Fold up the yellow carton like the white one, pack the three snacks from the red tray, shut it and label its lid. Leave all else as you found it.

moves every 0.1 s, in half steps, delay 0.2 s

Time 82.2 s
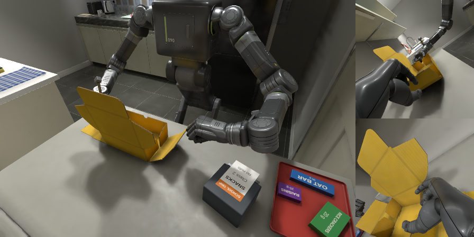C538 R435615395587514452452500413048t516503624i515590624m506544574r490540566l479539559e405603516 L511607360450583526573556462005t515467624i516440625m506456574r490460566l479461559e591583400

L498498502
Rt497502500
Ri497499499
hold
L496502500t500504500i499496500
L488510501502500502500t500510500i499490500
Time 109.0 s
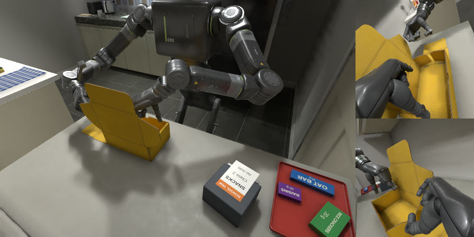C538 R422602401583553484501469405027t516517607i516576608m506544574r490540566l479539560e393590508 L467603382488599503599512504071t515512623i515396624m506457574r490460566l479461560e571578389

R485490511490476527500 L498570504499482490500
R483490511488476529500 L502586502498490494500
R483490509488476529500 L502592502
R485490509490478527500 L502578502
R485490511490478527500 L502556502
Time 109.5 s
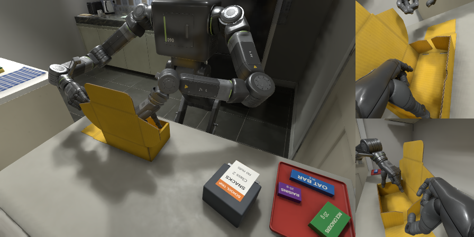C538 R416601404570571495530464412027t516517607i516576608m506544574r490540566l479539560e390585501 L466618382500600500597500524071t515512623i515396624m506457574r490460566l479461560e567582391

R485492511488476527500 L502538500
R483490511488476527500 L502530500
R485490511490476527500 L504520500
R483492509490476527500 Li501498499
R484494507488476527500e488476493 L506520500t501497501i501497499
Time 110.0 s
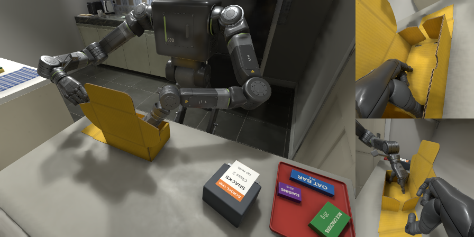C538 R411599407550587499557466425027t516517607i516576608m506544574r490540566l479539560e388579497 L465631382499600500597501524073t515514622i515396624m506457574r490460566l479461560e567587394

R484494507488478527500
R483494511490478527500
R481502511490478527500 Lt501495502i501496499
R479518511490478525500
R479538513491480523500 Lt501495502i501496499
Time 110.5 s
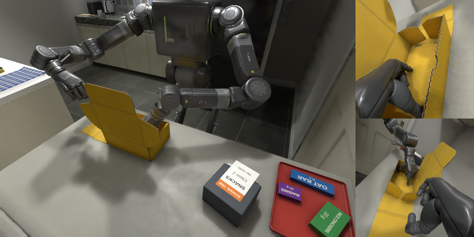C538 R406598410527596498579477443027t516517607i516576608m506544574r490540566l479539560e386574495 L465631382499600499597501524073t515515622i515396624m506457574r490460566l479461560e567588394

R481566511495486516500 Li502496499
R484588507 Lt501495502
R488600503
R492602502 Lt501495502
R498590500500500502500
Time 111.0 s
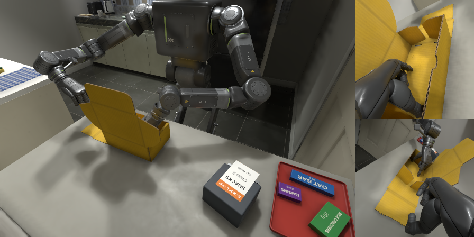C538 R400612413511599495589488456027t516517607i516576608m506544574r490540566l479539560e386576497 L465631382499600499597501524073t515513623i515394624m506457574r490460566l479461560e567587394

R502570498
R504552496502500504500 Lt501494502
R508536495502500506500
R512518493
R514506493 Lt501494502i501497499
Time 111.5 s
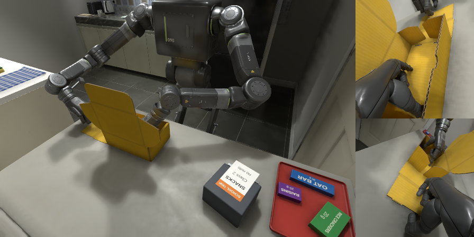C538 R399633413510599495589489456027t516517607i516576608m506544574r490540566l479539560e391583496 L465631382499600499597501524073t515513623i515394624m506457574r490460566l479461560e567587394

R517506491502500500500e500498496 Lt501494502
R517506491
hold
hold
hold
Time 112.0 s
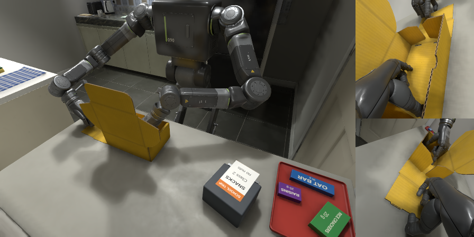C538 R402635412507600496589492456028t516517607i516576608m506544574r490540566l479539560e391583495 L466631382500600499597500524072t515513623i515394624m506457574r490460566l479461560e567587394

R506506496 L504522500
R508506496 L504524500t502493502
R508504496
R508500496
R506496496498500496500t500502499
R506490496498500494500
R506484496496500492500
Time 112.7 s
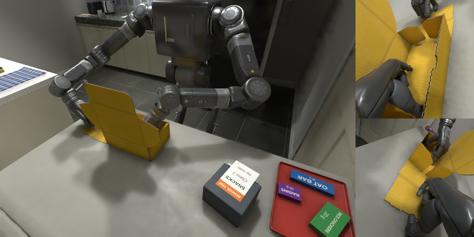C538 R402635412507600496589492456029t516516607i516576608m506544574r490540566l479539560e391584495 L465631382500600499597501524073t515513623i515394624m506457574r490460566l479461560e567587394

R506478494495500488500t501503499 Lt502492503
R510472495493500486500
R516466493495500486500t500504498 Lt502491503
R525462487
R533462482498498496500
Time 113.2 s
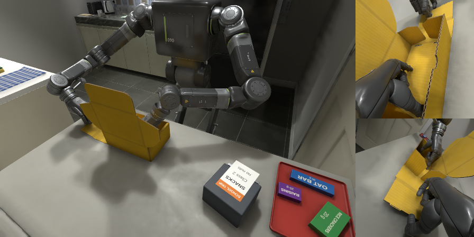C538 R403630411515598492588482456029t516515608i516576608m506544574r490540566l479539560e391584496 L465631382499600499597501524073t515513623i515395624m506457574r490460566l479461560e567587394

R539456480
R543448479t500504498 Lt502491503
R545436477t500504498
R548430477 Lt502490503
R554428473 Lt502490503
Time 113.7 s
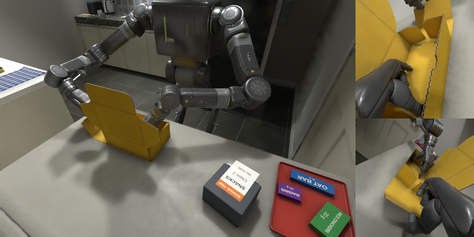C538 R410618408518598491588480457026t516519606i516576608m506544574r490540566l479539560e390582495 L466631382499600499597501524073t515513623i515394624m506457574r490460566l479461560e567587394

R558438470t500499500
R566446464e506486462 Li501498499
R570458462t500498501e511488459
R568472464t500497501
R560486470 Li500499499
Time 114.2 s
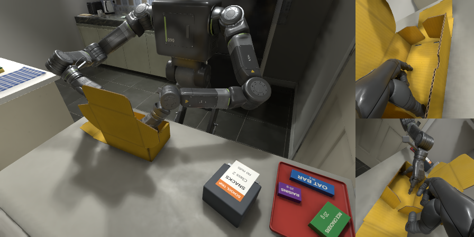C538 R425602400518598491588480457025t516520605i516576608m506544574r490540566l479539560e390578487 L466631382500600499597500524072t515512623i516393623m506457574r490460566l479461560e567587394

R552494473 Li500501500
R546500475 Li500503501
R546506475 Li500505502
R548510475 Li501507502
R544516477 Li501508503
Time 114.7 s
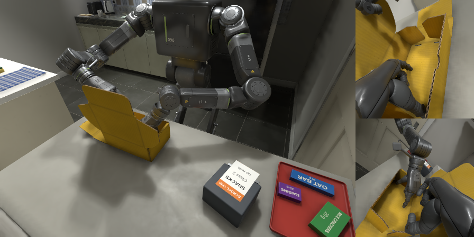C538 R440599393518598491588480457028t516517606i516576608m506544574r490540566l479539560e395578478 L466631382500600500597500524073t515513623i515393623m506457574r490460566l479461560e567587394

R535516480 L504524502i501510503
R510486493 Li501511503
R484454507 Lt502489503i501512503
R451444523 Lt502488503i501513504
R426452536 Li501513503
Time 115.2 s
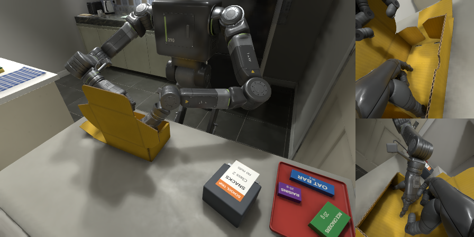C538 R448599389518598491588480457028t516517606i516576608m506544574r490540566l479539560e399580472 L465631382499600499597501524073t515514622i515395624m506457574r490460566l479461560e567587394

R413462543e459474544 Lt502487503
R411470545e463476546
R411482545e469482550 Lt502486504
R411496547 Lt502485504
R411510549
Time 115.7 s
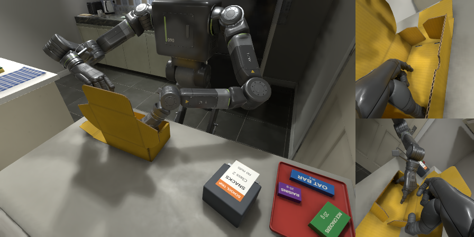C538 R428588399518598490588479457028t516517606i516576608m506544574r490540566l479539560e390573481 L465631382498600499597502524073t515515622i515396624m506457574r490460566l479461560e567588394

R413518551 Lt502484504
R413522551
R413522549 Lt502483504
R417522547 Li501512503
R425520543
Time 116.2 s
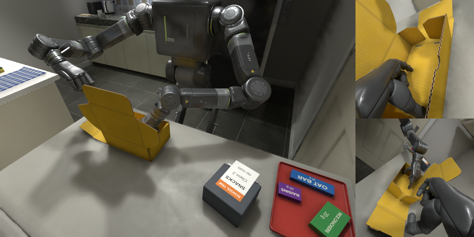C538 R404592413519598490588479457028t516517606i516576608m506544574r490540566l479539560e385572495 L465631382498600499597502524073t515514622i515396624m506457574r490460566l479461560e567587395

R440516534 Lt502482505
R456510523
R477506511 Li501513503
R494502502
Lt503482504
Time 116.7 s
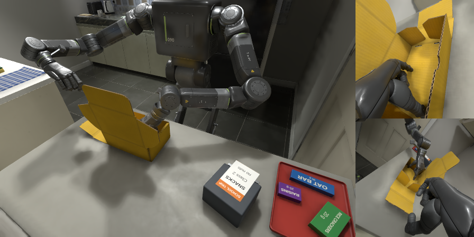C538 R388596423519598490588479457028t516517606i516576608m506544574r490540566l479539560e383570503 L465631382499600499597501524072t515513623i515396624m506457574r490460566l479461560e567587395

hold
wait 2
Lt503481504
R500498496 Lt503481505
hold
R500500496
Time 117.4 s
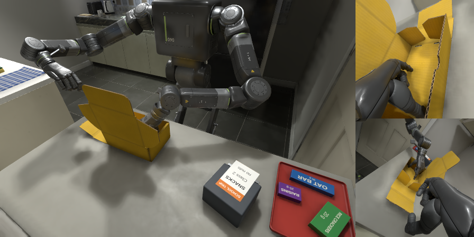C538 R388596423518598491588479457028t516517606i516576608m506544574r490540566l479539560e383570503 L465631382499600499597501524072t515513623i515396624m506457574r490460566l479461560e567587395

hold
Lt503481505
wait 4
Li502513503
Lt503482504
hold
hold
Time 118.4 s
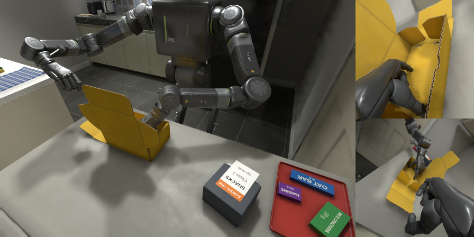C538 R388596422518598491588479457028t516517606i516576608m506544574r490540566l479539560e383570503 L465631382499600499597501524071t515512623i515396624m506457574r490460566l479461560e567587395

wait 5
Lt503481504
hold
hold
Lt503480504
Li501513503
Lt503480505
hold
hold
hold
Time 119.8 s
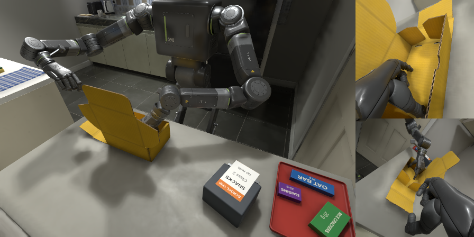C538 R388596422518598491588479457028t516517606i516576608m506544574r490540566l479539560e383570503 L465631382499600499597501524072t515513623i515396624m506457574r490460566l479461560e567587394

hold
R513500491504514496500e497498514
R523500483506530492500
R529502482508536493500
R529504482508536493500 Lt503481504
R529504480508536493500 Lt502482504
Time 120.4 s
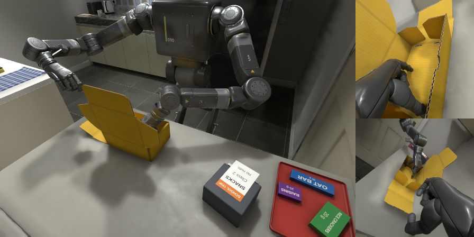C538 R390596421520598491582478448028t516517606i516576608m506544574r490540566l479539560e382570505 L465631382499600499597501524071t515512623i515396624m506457574r490460566l479461560e567587394

R527504480508538493500
R529504480509538491500
R529504480509536491500
R529504482508536493500
R529504480508536493500
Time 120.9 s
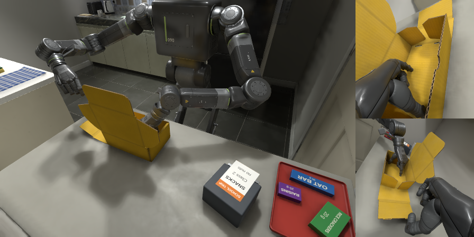C538 R398597416524597492558479422028t516517606i516576608m506544574r490540566l479539560e382572511 L465631382499600499597501524071t515513623i515396624m506457574r490460566l479461560e567587394

R529504480508536493500
R529504480508538493500
R529504482508538493500 Lt503481504
R529504482509536491500
R529504480509536491500
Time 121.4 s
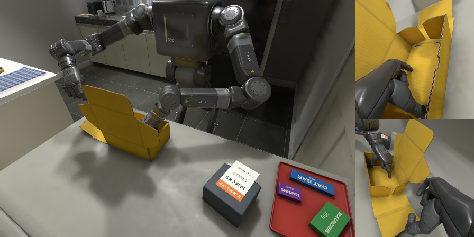C538 R406598412528596491527483405028t516517606i516576608m506544574r490540566l479539560e383572514 L465631382499600499597501524071t515513623i515396624m506457574r490460566l479461560e567587394

R529504480508536493500
R529504480508536493500
R529504480508536493500
R529506480509538491500
R529512482509538491500
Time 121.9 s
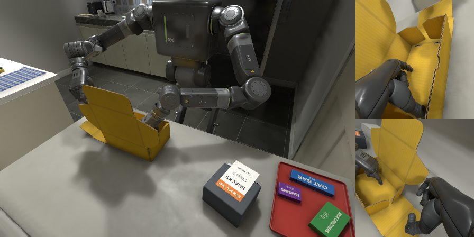C538 R414600407531594488494489401028t516517606i516576608m506544574r490540566l479539560e383574511 L465631382499600499597501524071t515513623i515396624m506457574r490460566l479461560e567587394

R529524482508536493500
R531540480508534493500 Lt503482504
R525568484506522494500 Lt503483504
R521590487504512498500e524538497
R527586484 Lt502484504
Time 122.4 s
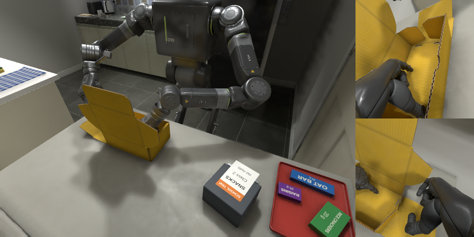C538 R422605402533593484461498408028t516517606i516576608m506544574r490540566l479539560e388581504 L465631382499600499597501524071t515513623i515396624m506457574r490460566l479461560e567587394

R541568478 Lt502485504
R546538475
R544514477 Lt502485504
R527500484 Li501512503
hold
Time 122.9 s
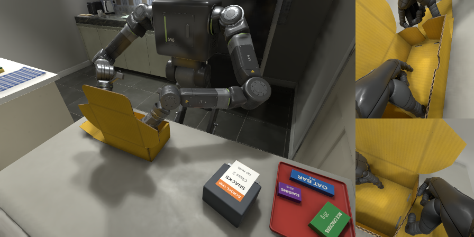C538 R431623398533593484456500410028t516517606i516576608m506544574r490540566l479539560e395591500 L465631382499600499597501524072t515513623i515396624m506457574r490460566l479461560e567587394

hold
R500500500
hold
R502500498t500497502i500503501
R510496493t499490510i499509510
R519494487t498484516i499515518
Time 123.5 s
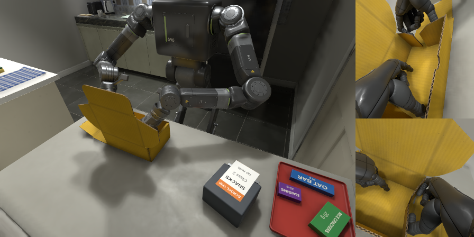C538 R434623396533593484456500410028t516517606i516576608m506544574r490540566l479539560e397592497 L465631382499600499597502524071t515513623i515397624m506457574r490460566l479461560e567587394

R525492485t493481514i500520515 Li501512503
R527492486t499481507i502513507
R525492485t502484500i503509499
R521492487t504489498i503505498
R517492489t506492498i502506498
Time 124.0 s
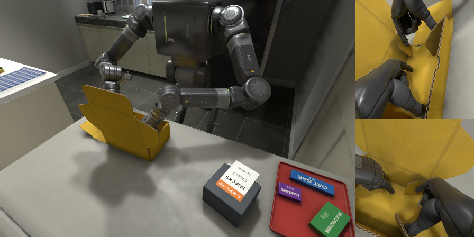C538 R439622394533593484456500410058t510497624i515598626m506544574r490540566l479539560e399593493 L465631382499600499597502524071t515513623i515397624m506457574r490460566l479461560e567587394

R515494491t505495498
R510498493i500502500
R506500496t503498499i499499500
Rt504499499i499498500
R500496498t504500500i499498500
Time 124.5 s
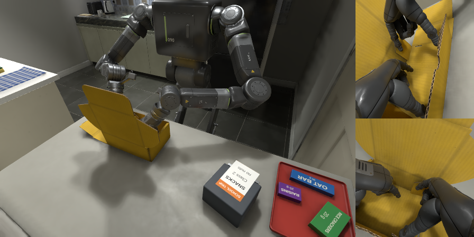C538 R444620391533593484456500410071t516487622i517603624m506544574r490540566l479539560e402594489 L465631382499600499597502524071t515513623i515397624m506457574r490460566l479461560e567587394

R496474502t503501501i499498501
R490448507t501502501i499498501
R471432518t500503501i499497501e467466508
R454430533t499502500i500499500e456458525
R437444546t496499500i500504499e453460549
